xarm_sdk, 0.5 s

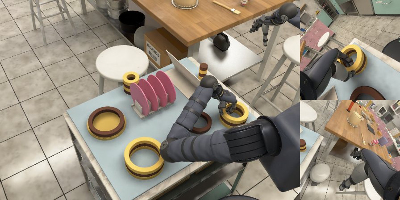R 660 -230 262, 0 0 -100, 100 0 0, 96, tips 15 -12 123, 21 106 124, 4 106 125, -13 107 122, -28 104 102. L 409 46 79, 0 0 -100, 3 100 0, 13, tips 15 -31 124, 24 -59 126, 7 -60 125, -10 -40 64, -21 -39 58. Base. Camera -323 652 1128, 64 -21 -74, -31 -95 0
right.set_servo_cartesian([660.2, -230.3, 262.1, -180.0, 0.0, 90.0])
right.set_gripper_position(850)
right.move_thumb(15.0, -12.0, 123.1)
right.move_index(21.1, 105.6, 124.2)
right.move_middle(4.0, 106.3, 125.3)
right.move_ring(-12.5, 106.7, 121.6)
right.move_little(-28.1, 104.4, 102.2)
left.set_servo_cartesian([408.9, 46.0, 79.2, -179.9, -0.2, 178.3])
left.set_gripper_position(118)
left.move_thumb(15.0, -31.4, 124.3)
left.move_index(23.9, -59.2, 125.6)
left.move_middle(6.6, -60.3, 125.1)
left.move_ring(-9.9, -39.9, 64.3)
left.move_little(-21.3, -39.5, 58.1)
base.move(0.0, 0.0, 0.0)

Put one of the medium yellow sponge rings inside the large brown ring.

right.set_servo_cartesian([660.2, -230.2, 262.2, -180.0, 0.0, 90.0])
right.move_thumb(14.9, -12.0, 123.1)
left.set_servo_cartesian([390.7, 80.6, 126.0, -179.5, 0.1, 186.6])
left.set_gripper_position(0)
left.move_thumb(16.0, -41.5, 121.5)
left.move_index(22.9, -53.2, 123.7)
left.move_middle(6.5, -55.3, 123.2)
left.move_ring(-9.9, -39.9, 59.9)
left.move_little(-21.0, -40.0, 54.5)
